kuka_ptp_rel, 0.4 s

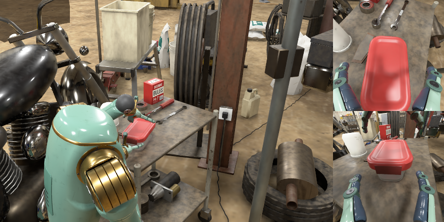R joints 27 -11 -75 104 -24 -50 124, 288 275 757, 59 77 -24, 79 -61 0, 83, tips 0 -50 96, 0 49 97. L joints 13 50 11 142 21 -114 150, 357 349 807, 50 49 -72, 70 -71 1, 83, tips 0 64 87, 0 -63 88. Torso joints 193. Camera -108 -757 1450, 42 79 -45, 89 -46 3

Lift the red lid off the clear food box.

R: PTP_REL {A1 0.17, A2 -0.83, A3 0.50, A4 -3.29, A5 -0.45, A6 2.41, A7 0.77}
L: PTP_REL {A1 -0.18, A2 -0.74, A3 -0.21, A4 -1.74, A5 1.02, A6 0.16, A7 -0.57}
